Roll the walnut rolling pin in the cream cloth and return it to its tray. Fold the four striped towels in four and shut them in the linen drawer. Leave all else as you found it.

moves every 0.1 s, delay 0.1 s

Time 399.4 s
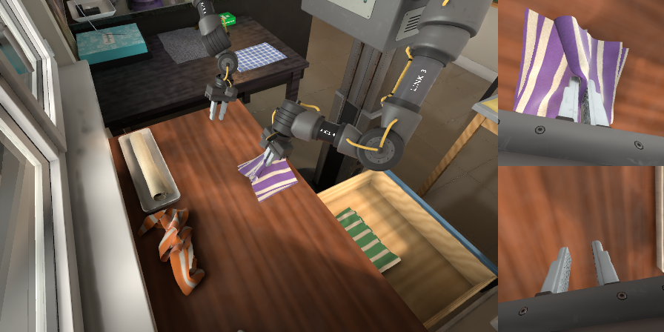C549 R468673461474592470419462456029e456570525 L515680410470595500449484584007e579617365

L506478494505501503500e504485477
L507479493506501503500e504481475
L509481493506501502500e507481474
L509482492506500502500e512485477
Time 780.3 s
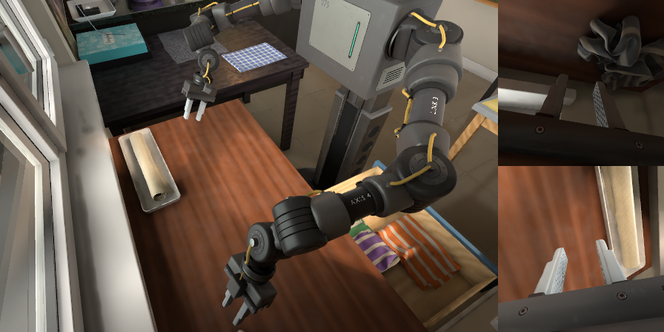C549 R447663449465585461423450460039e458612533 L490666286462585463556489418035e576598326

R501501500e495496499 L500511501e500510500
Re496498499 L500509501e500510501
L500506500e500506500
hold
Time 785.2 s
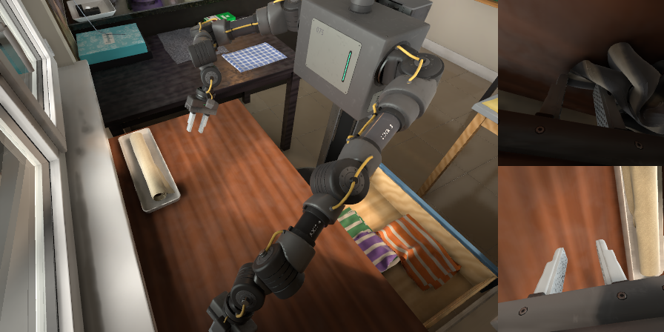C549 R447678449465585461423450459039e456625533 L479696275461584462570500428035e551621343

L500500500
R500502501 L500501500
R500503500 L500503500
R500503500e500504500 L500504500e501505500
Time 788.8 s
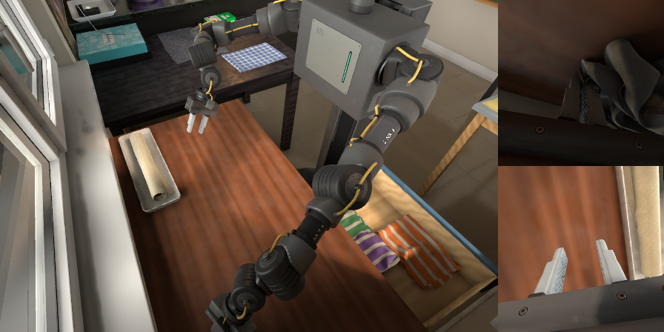C549 R447679449465585461423450459039e456626533 L478696275461584462570500428005e553624342

hold
hold
hold
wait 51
L501501501e505507498
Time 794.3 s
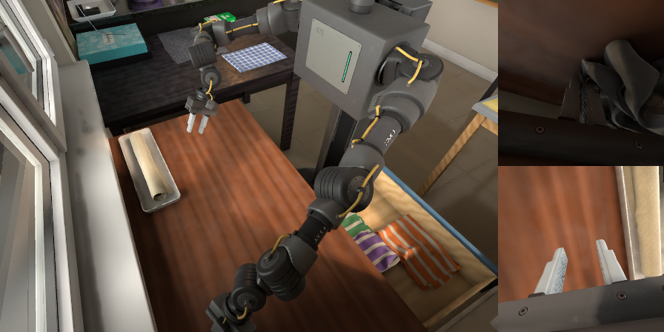C549 R447679449465585461423450459039e456626533 L479696275461584462570500428005e554625342

hold
L501501500
L501500500
L502497501
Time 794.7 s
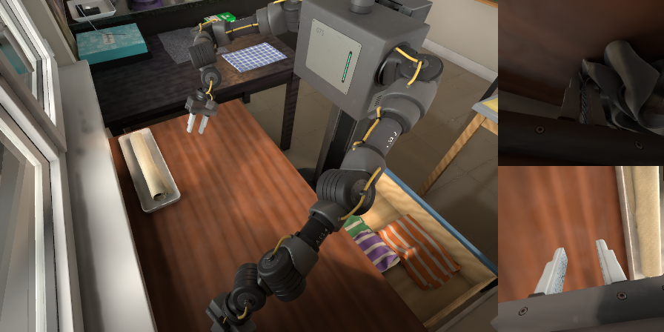C549 R447679449465585461423450459039e456626533 L479696275461584462570500428005e555627341

L502492502
L503487503
L504484505
L504482506
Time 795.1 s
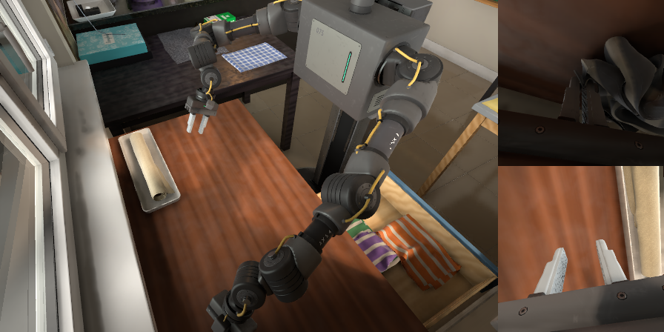C549 R447679449465585461423450459039e456626533 L479693275461584462570500428005e559629339

L503481507
L504480509
L506479511
L506476513
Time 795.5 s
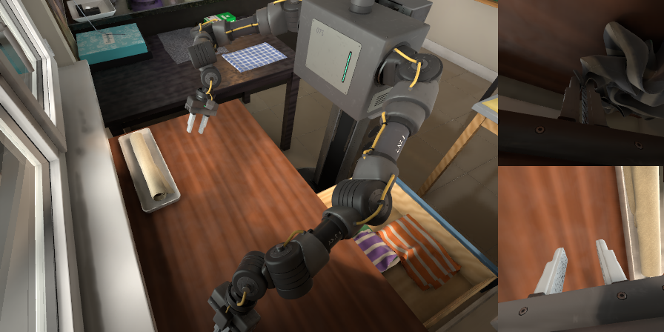C549 R447679449465585461423450459039e456626533 L481686278461584462570500428005e565630336

L506475514
L505476515
L505480514
L504486510
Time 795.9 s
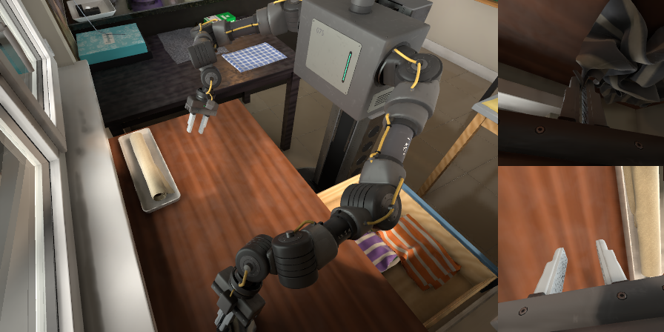C549 R447679449465585461423450459039e456626533 L483676284461584462570500428005e569631333

L502492505
L501496502
L500499501
hold
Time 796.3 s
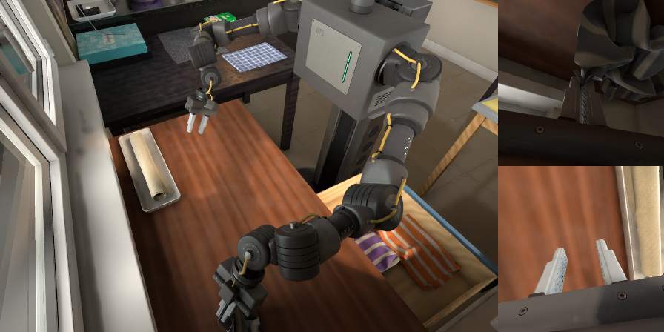C549 R447679449465585461423450459039e456626533 L485672286461584462570500428005e569630333

hold
hold
L501494505
L502488511
L504481518
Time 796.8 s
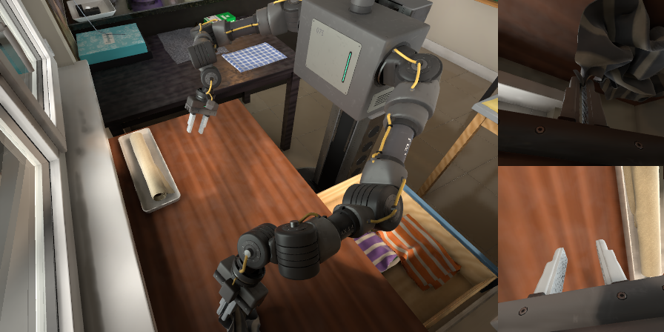C549 R447679449465585461423450459039e456626533 L485672287461584462570500428005e569630333

L505478522
L504478520e499488496
L503484515e504474489
L503492508e506476489
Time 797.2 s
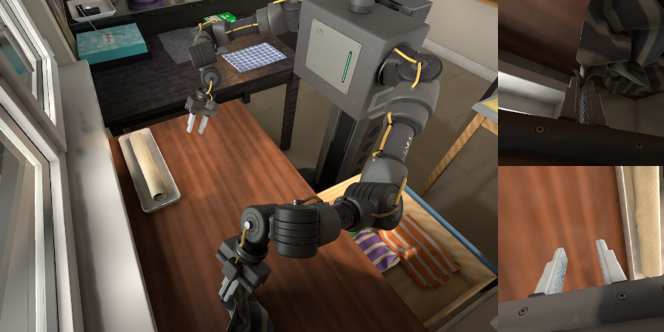C549 R447679449465585461423450459039e456626533 L486664295460583462570500428005e569629333

Le504487494
hold
hold
hold
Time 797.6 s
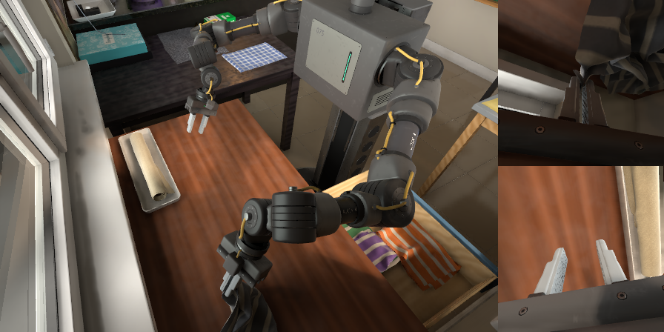C549 R447679449465585461423450459039e456626533 L487662297461584462570500428005e571622330

hold
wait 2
L501496506e503490496
L502491512e506479492
L504485519e507468490
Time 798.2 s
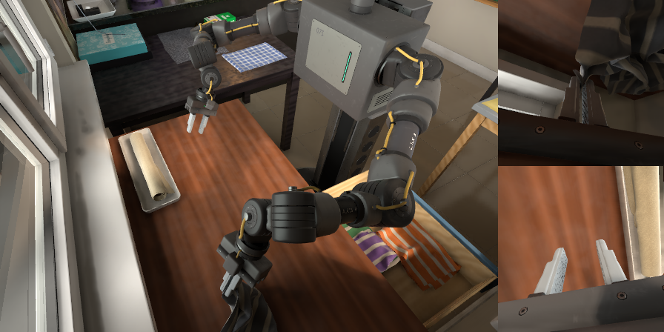C549 R447679449465585461423450459039e456626533 L487662298461584462570500428005e571621329

L505484524e506463491
L505485522e504467494
L504489516501500499500e501476497
L502494509e501485498
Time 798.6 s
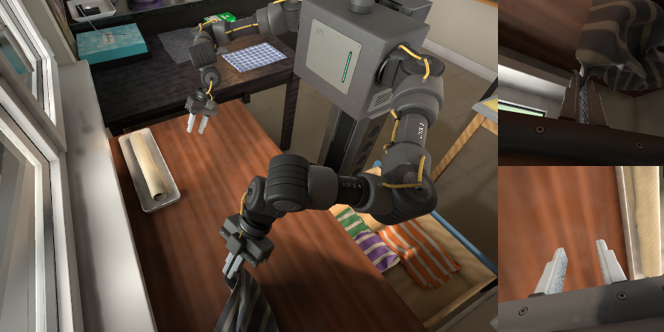C549 R447679449465585461423450459039e456626533 L488656306461583461570500428005e574608326

hold
hold
hold
hold
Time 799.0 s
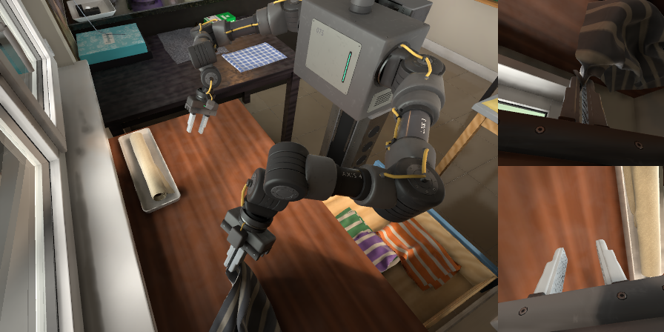C549 R447679449465585461423450459039e456626533 L489654308461584462570500428005e574605325

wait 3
L500499501
L500497501
Re501499501 L500494500e500495500
Re502498502 L500492500e500492500
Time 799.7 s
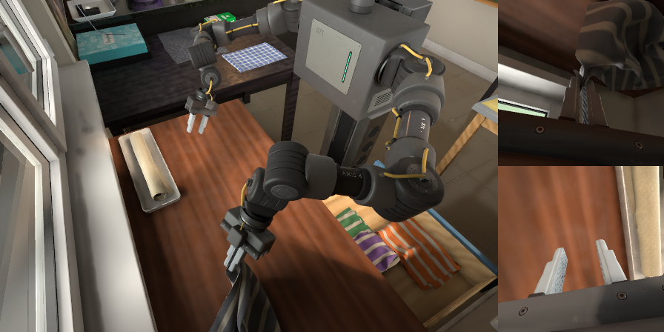C549 R447679449465585461423450459039e456626533 L489654308461584462570500428005e574604325

R500501500e503497503 L500490500e501490500
Re503497503 L501490501e500489500
Re503496503 L500487500e500487500
Re504496503 L500486500e500486500
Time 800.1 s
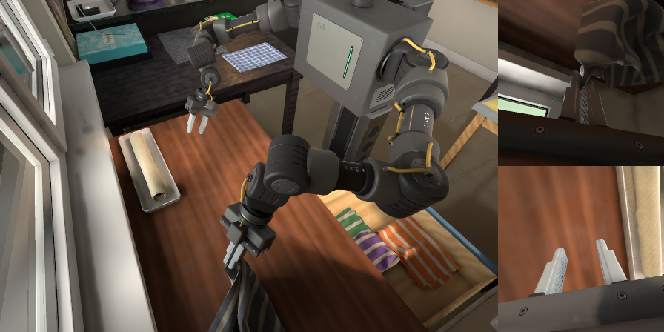C549 R447679449465585461423450459039e457625533 L489650308461584462570500428005e574601325

Re505495504 L500483500e500484500
Re505494505 L500482501e500482500
Re505494505 L500481500e500481500
Re506494505 L500479500e500480500
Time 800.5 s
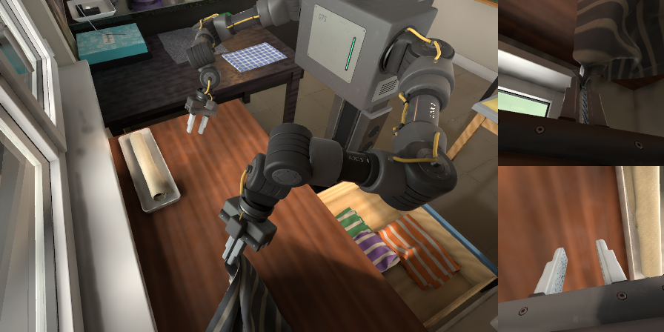C549 R447679449465585461423450459039e458623535 L489644308461584462570500428005e574594325

Re507493505 L500478500e500478500
Re507491506 L500477501e500477500
Re507491506 L501476501e500477500
Re507491505 L501475500e500477500
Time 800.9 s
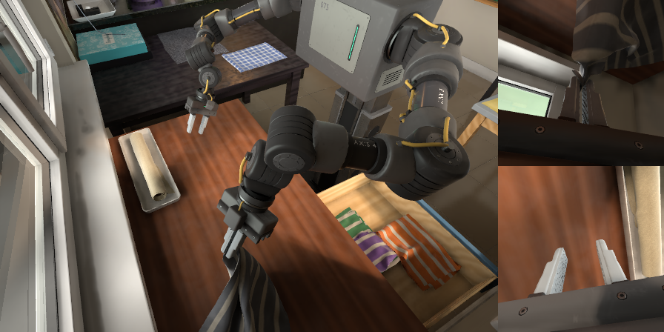C549 R447679449465585462423450459039e461620537 L489634308461584462570500428005e574586325

Re507492505 L500475500e500476500
Re507491504 L500475500e500476500
Re507490504 L500476500e500477500
Re507490504 L500477500e500478500
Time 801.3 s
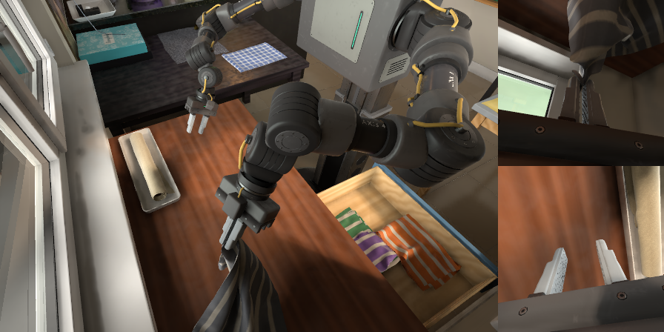C549 R447679449465585462423450459039e463616538 L489624308461584462570500428005e574576325

Re507490504 L500479500e500479500
Re507489503 L500479500e500479500
Re507488502 L500478500e500478500
Re507488502 L500477500e500477500
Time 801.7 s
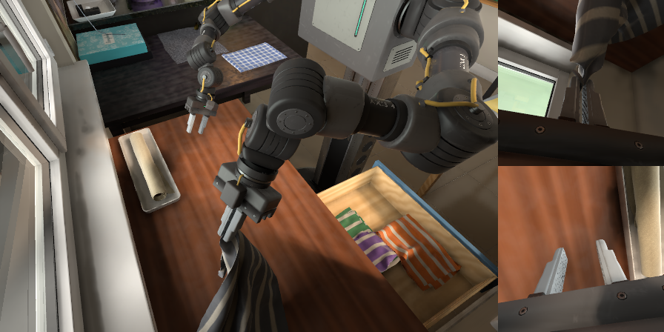C549 R447679449465585462423450459039e466612539 L489615308461584462570500428005e574567325

Re507487501 L500477501e500478500
Re507487501 L500479501e500479500
Re506486500 L500481500e501479500
Re506486499 L500482500e501480500
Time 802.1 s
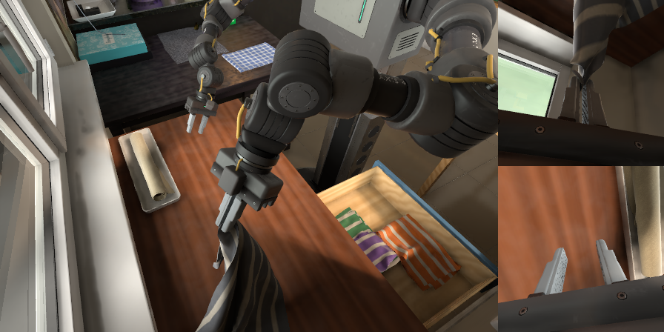C549 R447679449465585461423450459039e469607539 L489606308461584462570500428005e574559325

R500499500e505488499 L501484500e501482500
Re504491499 L501485500e501485500
Re503493499 L501487500e500487500
Re503493499 L500488500e500489500
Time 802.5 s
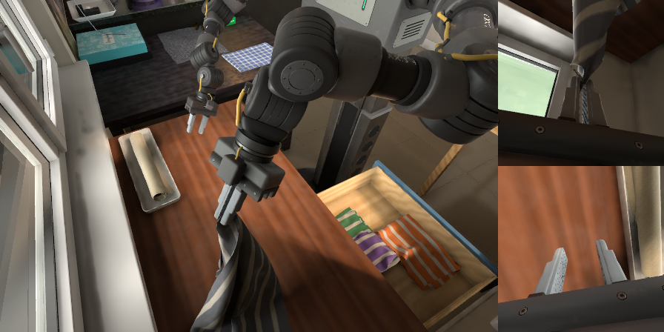C549 R447679449465585461423450459039e471602539 L489600308461584462570500428005e574551325

R500499500 L500490500e500491500
L500492500e500493500
R501499500 L500494500e501495499
hold
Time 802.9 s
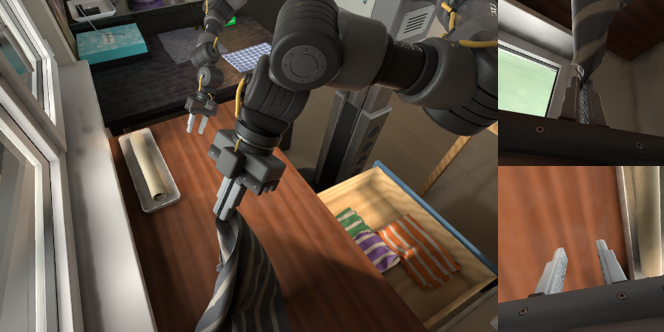C549 R447679449465585461423450459039e472599538 L489597308461584462570500428005e574547325

hold
hold
hold
hold
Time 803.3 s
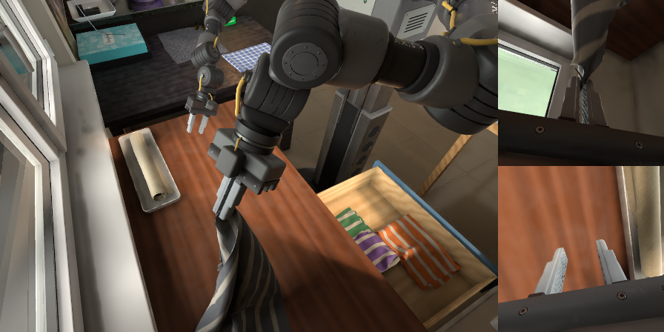C549 R447679449465585461423450459039e472599538 L489596308461584462570500428005e574547325

R500499500
hold
L500497503502499502500
L499494506504497504500e506493496
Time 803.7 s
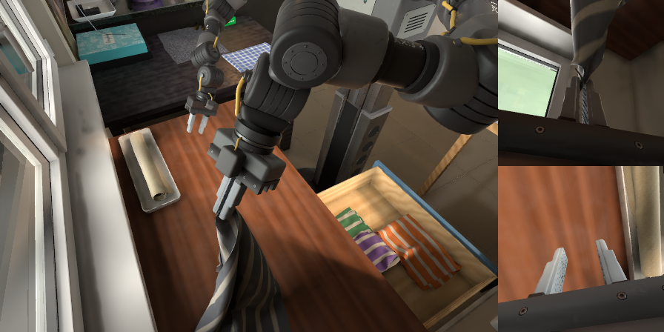C549 R447679449465585461423450459039e472599538 L489596308461584462570500428005e574547325

L498489511507495507500e507488497
L497484516509493508500e506484496
L496478523511493509500e506482498
L494475529512492510500e505477498
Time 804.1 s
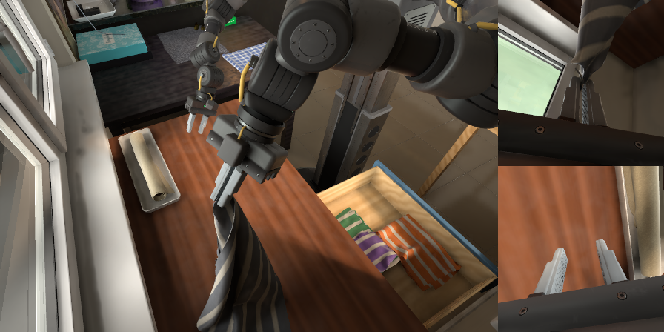C549 R447679449465585461423450459039e472599538 L488591313456584468574514435005e576543324

Re500500500 L493472533513492511500e506476499
L492470535513492511500e505474500
L493472536513492512500e504476501
L491471536513491512500e505476501
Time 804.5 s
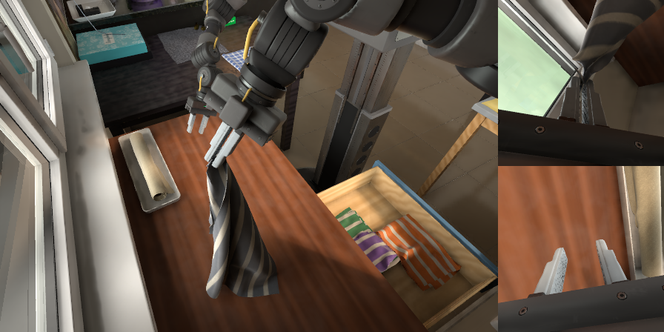C549 R447679449465585461423450459039e472599538 L485580326446581477577536448005e578534324

L492476535513491511500e503479502
L491479534513492511500e501486502
L491484532512493510500
L489486531512493510500
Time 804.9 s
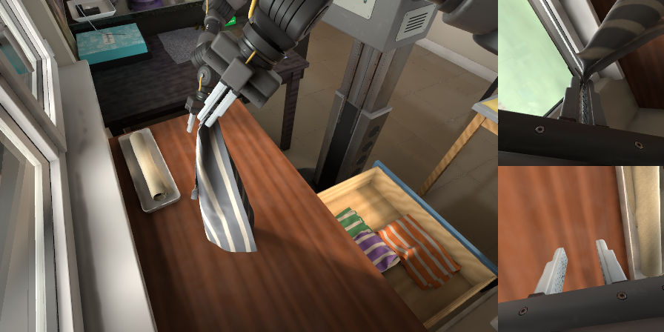C549 R447679449465585461423450459039e472599538 L482571340436575483575556465005e579526324

L488489533511493510500
L488490535511493510500
L487490538511493510500
L487490538512493510500
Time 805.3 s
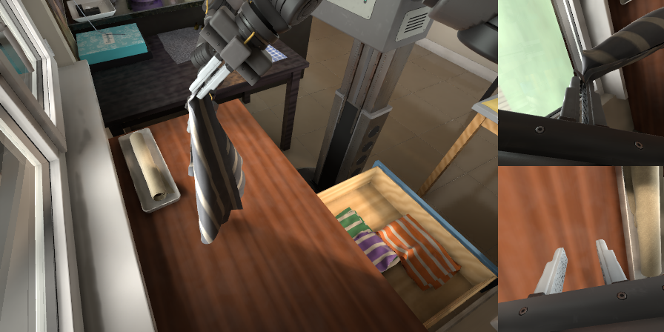C549 R447679449465585461423450459039e472599538 L477567353428568487569570482005e576526326

L486491538512493510500
L486491536511493510495e479498511
L486492535510493509500
L488493532510493509500
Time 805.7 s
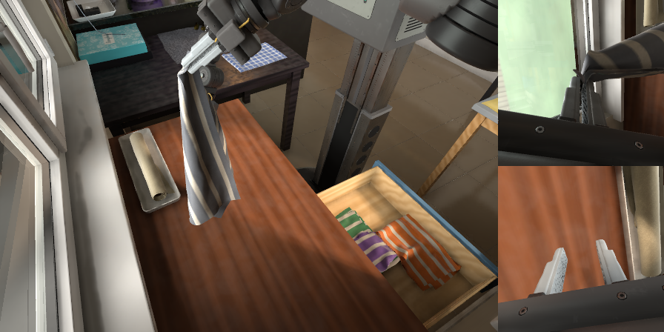C549 R447679449465585461423450459039e472599538 L471563368420559490560580501003e568527329

L489495529510494509500
L491495524509494508500
L493496518508495507500
L496497513507496506500
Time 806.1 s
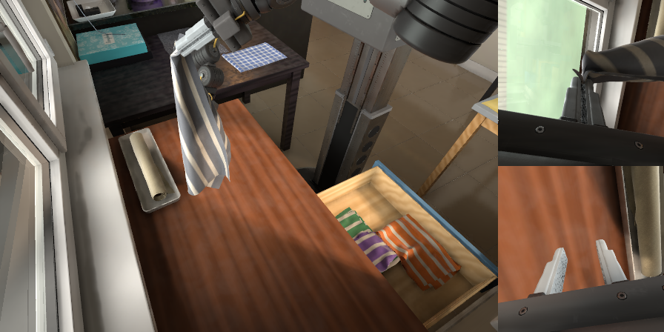C549 R447679449465585461423450459039e472599538 L467561379415551490550585516003e560527334

L498498507505497505500
hold
hold
hold
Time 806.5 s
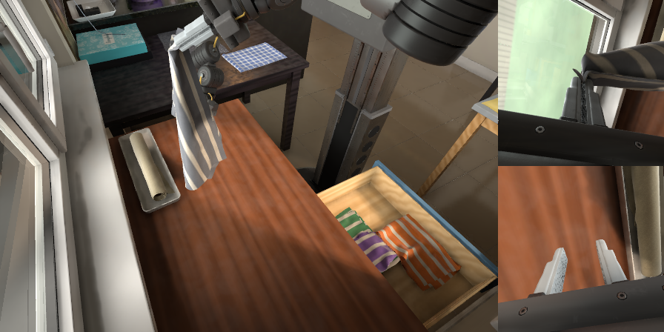C549 R447679449465585461423450459039e472599538 L466560382412547490544587523003e558528335

hold
hold
L500500500
hold
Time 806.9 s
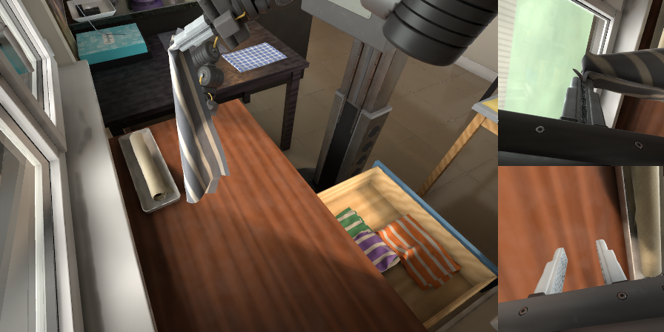C549 R447679449465585461423450459039e472599538 L466560382412547490544587523003e558528335

hold
hold
hold
hold
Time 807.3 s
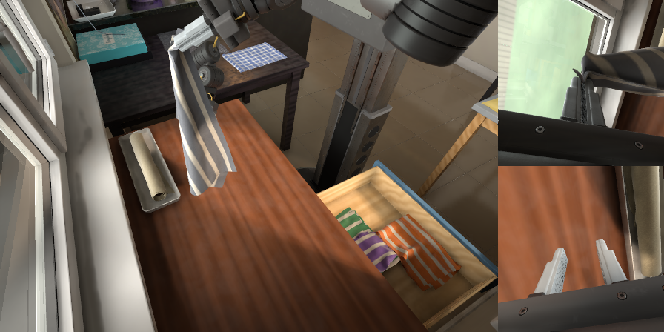C549 R447679449465585461423450459039e472599538 L466560382413547490544587523003e558528335

hold
hold
hold
hold
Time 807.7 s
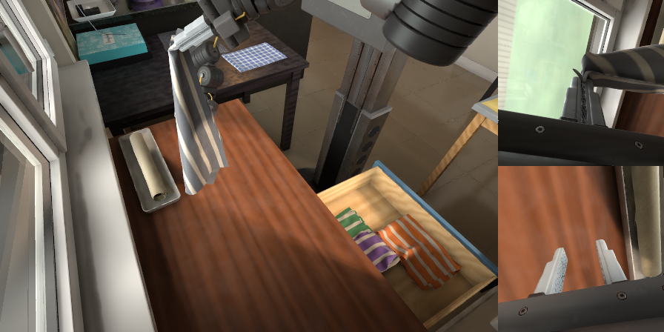C549 R447679449465585461423450459039e472599538 L466560382413547490544587523003e558528335

hold
hold
hold
hold
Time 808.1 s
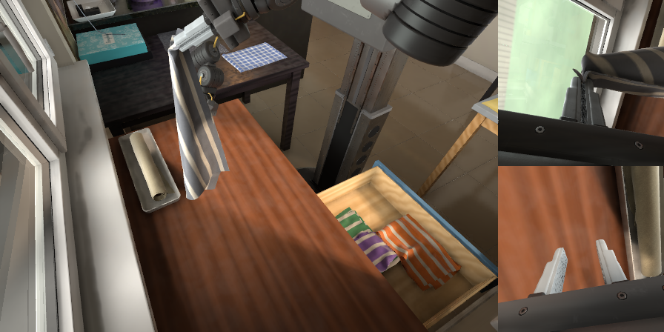C549 R447679449465585461423450459039e472599538 L466560382413547490544587523003e558528335

hold
hold
hold
hold
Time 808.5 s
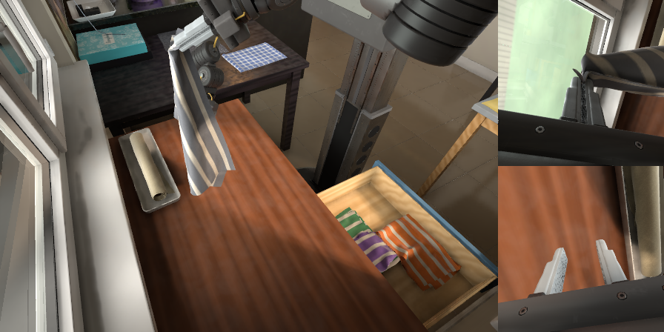C549 R447679449465585461423450459039e472599538 L466560382413547490544587523003e558528335

hold
hold
hold
hold
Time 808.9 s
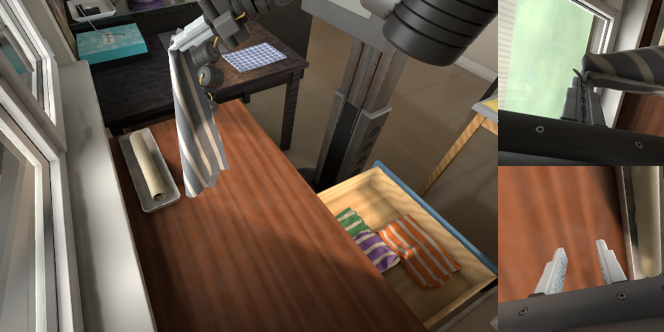C549 R447679449465585461423450459039e472599538 L466560382413547490544587523003e558528335

hold
hold
hold
hold
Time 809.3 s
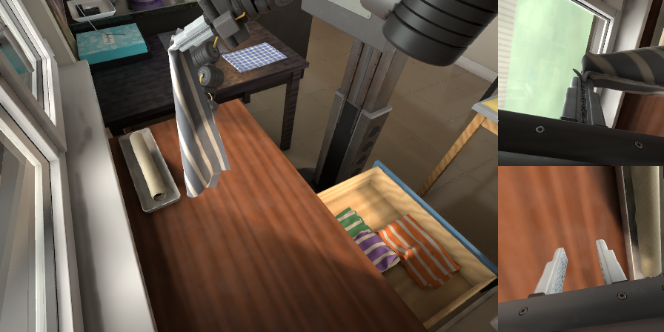C549 R447679449465585461423450459039e472599538 L466560382413547490544587523003e558528335

hold
hold
hold
hold
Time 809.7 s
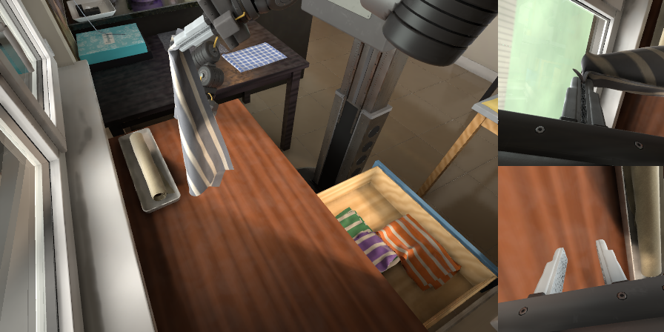C549 R447679449465585461423450459039e472599538 L466560382413547490544587523003e558528335

hold
hold
hold
hold
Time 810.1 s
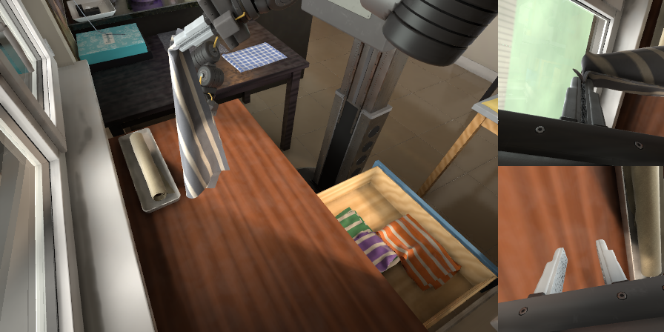C549 R447679449465585461423450459039e472599538 L466560382413547490544587523003e558528335

hold
hold
hold
hold
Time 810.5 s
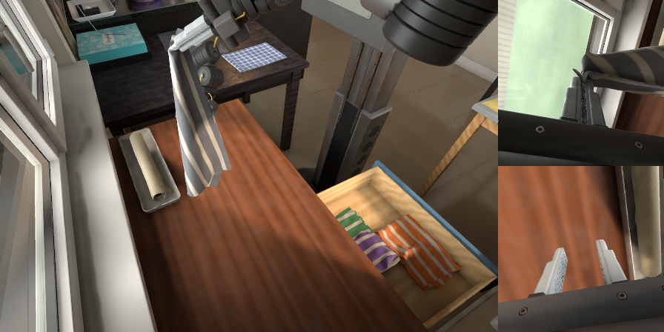C549 R447679449465585461423450459039e472599538 L466560382413547490544587523003e558528335

hold
hold
hold
hold
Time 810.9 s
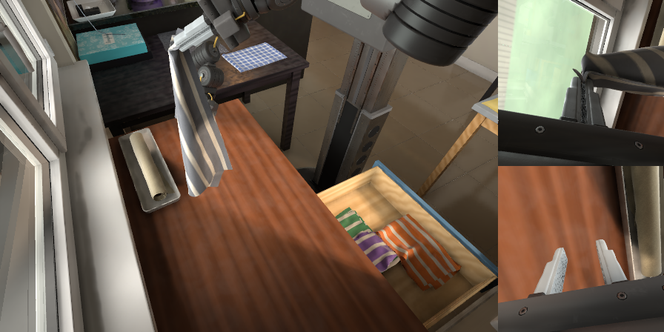C549 R447679449465585461423450459039e472599538 L466560382413547490544587523003e558528335

hold
hold
hold
R502499499497503499503
R505498499495505498500
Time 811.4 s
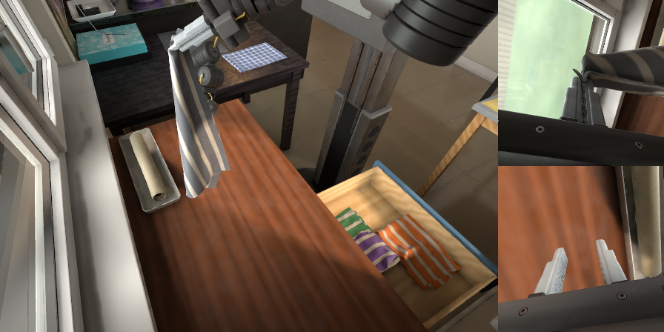C549 R447679449465585461423450459039e472599538 L466560382413547490544587523003e558528335

R510497498492507498500
R514495496491509498505
R519494495490510497500
R522493493489511497500
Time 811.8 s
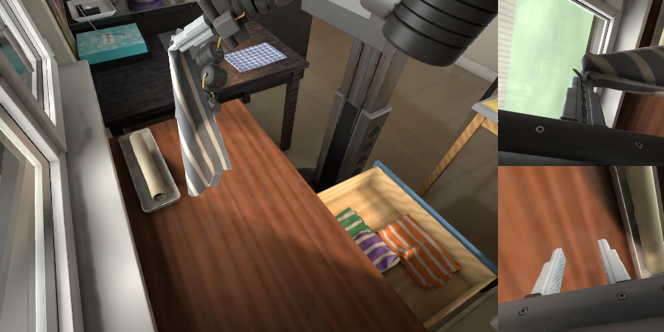C549 R451678448464583457419449471044e475601542 L466560382413547490544587523003e558528335

R524493492488511497500
R526492491488511496503
R527491490487512496500
R527490488487512496500
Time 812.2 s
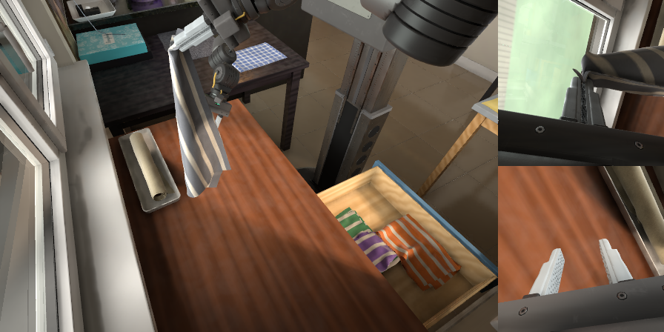C549 R460675445460577450413451492047e480606545 L466560382413547490544587523003e558528335

R527491488487512497500
R526491487487512497500
R524492487488511497500e517517492
R522492486489511497504e516516488
